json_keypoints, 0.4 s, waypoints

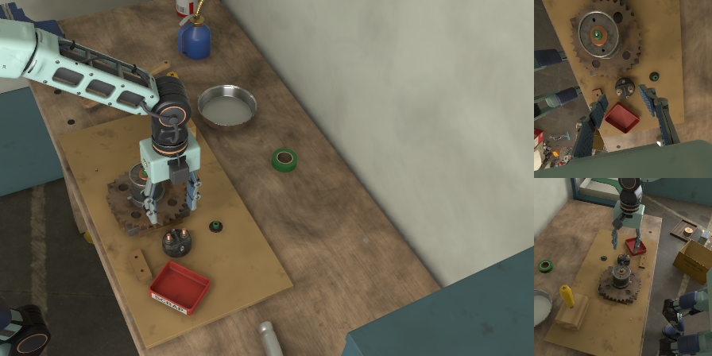R 480 -57 131, -1 1 -100, 100 2 -1, 70. Camera 225 -786 1125, 35 55 -76, 89 -46 8
{"arm": {"points": [481.0, -57.9, 250.6, 434.6, -58.1, 131.1, 525.0, -56.5, 130.2]}}

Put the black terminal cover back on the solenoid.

{"arm": {"points": [482.7, -71.6, 212.3, 436.7, -72.8, 92.6, 527.1, -71.1, 92.0]}}
